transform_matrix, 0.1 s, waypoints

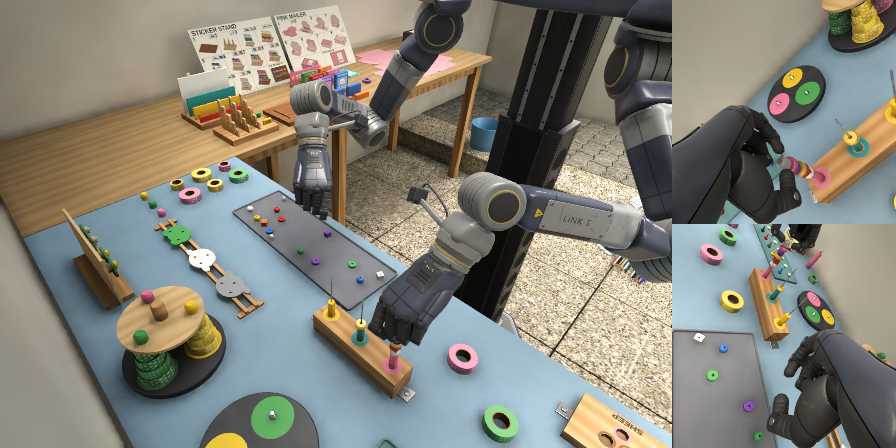R 472 -162 943, 2 2 -100, 62 78 3, 10, tips 17 29 106, 18 66 108, 7 43 74, -10 40 66, -22 39 59. L 582 146 944, 2 0 -100, -99 14 -2, 10, tips 17 -30 106, 18 -65 108, 6 -44 74, -10 -40 66, -21 -39 59. Base. Camera 907 356 1444, -53 -58 -62, -74 67 0
right matrix: -0.783 0.622 0.020 0.472 0.623 0.782 0.018 -0.162 -0.005 0.027 -1.000 0.943; gripper: 0.010; thumb: 0.017 0.029 0.106; index: 0.018 0.066 0.108; middle: 0.007 0.043 0.074; ring: -0.010 0.040 0.066; little: -0.022 0.039 0.059
left matrix: -0.138 -0.990 0.020 0.582 -0.990 0.138 -0.004 0.146 0.001 -0.020 -1.000 0.944; gripper: 0.010; thumb: 0.017 -0.030 0.106; index: 0.018 -0.065 0.108; middle: 0.006 -0.044 0.074; ring: -0.010 -0.040 0.066; little: -0.021 -0.039 0.059
base: 0.000 0.000 0.000

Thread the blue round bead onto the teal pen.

right matrix: -0.781 0.624 0.019 0.473 0.624 0.781 0.016 -0.163 -0.005 0.025 -1.000 0.943; gripper: 0.011; thumb: 0.018 0.029 0.106; index: 0.018 0.065 0.108; little: -0.021 0.039 0.059
left matrix: 0.106 -0.994 0.020 0.582 -0.994 -0.106 0.003 0.145 -0.001 -0.020 -1.000 0.944; gripper: 0.011; thumb: 0.017 -0.029 0.106; index: 0.017 -0.065 0.107; little: -0.021 -0.040 0.060
